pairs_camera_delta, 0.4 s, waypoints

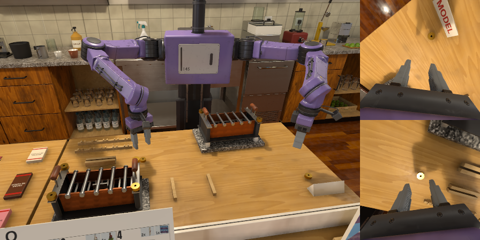R -154 93 934, 0 87 50, -81 30 -51, 44. L 452 81 883, 0 87 50, -56 42 -72, 44. Base. Camera 636, 0 -87 -49

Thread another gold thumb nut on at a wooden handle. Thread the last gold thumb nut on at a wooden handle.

R: position x=-5 y=+16 z=+4 rotation rx=-0.5 ry=-2.1 rz=-1.2 | L: position x=+30 y=+45 z=-28 rotation rx=-0.2 ry=-29.2 rz=-17.1 | base forward=+0 left=+0 turn_left=+0.0
